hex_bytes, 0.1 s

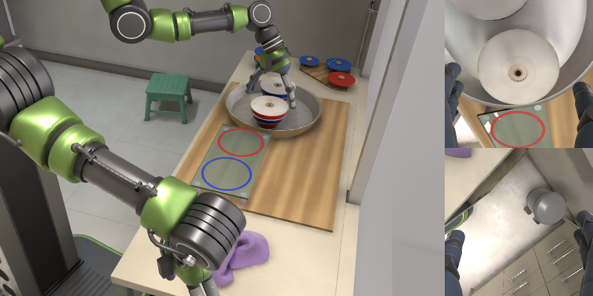R -26 644 405, 8 100 -5, 59 -9 -80, 126, tips 0 -75 146, 12 74 147, -12 74 147. L 168 664 1105, 0 100 0, 80 0 -60, 126, tips 0 75 146, 12 -74 147, -12 -74 147. Base. Camera 779, 2 62 79, 100 -4 0

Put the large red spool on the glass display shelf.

8008008008008008000008008008008008008008008008007FC80383F800800800000800800800800800800800800800800800800
